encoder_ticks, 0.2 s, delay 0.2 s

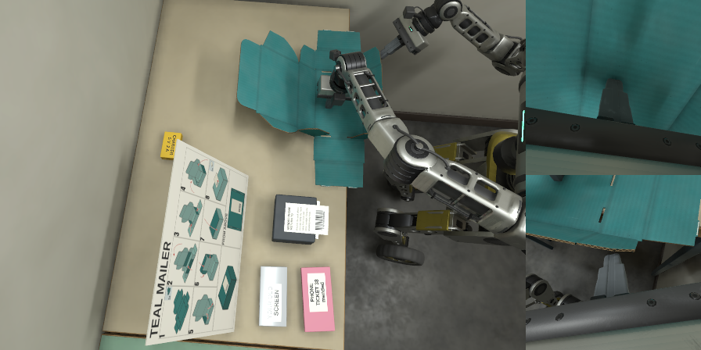R joints -18 28 28 129 63 -82 -32, 363 -310 37, 57 39 -72, 57 -82 0, 0. L joints 85 -16 -105 46 92 -76 -17, 491 -115 15, 7 2 -100, -98 -18 -7, 0. Torso joints 363. Base. Camera 581 426 1011, 5 -27 -96, -97 -23 1
1839,2365,2370,3512,2761,1119,1678,0,3015,1862,848,2568,3098,1187,1858,0,363,0,0,2048

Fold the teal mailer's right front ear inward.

2026,2433,2228,3402,2764,1055,1719,1,3007,1859,844,2562,3096,1194,1857,1,362,0,0,2048
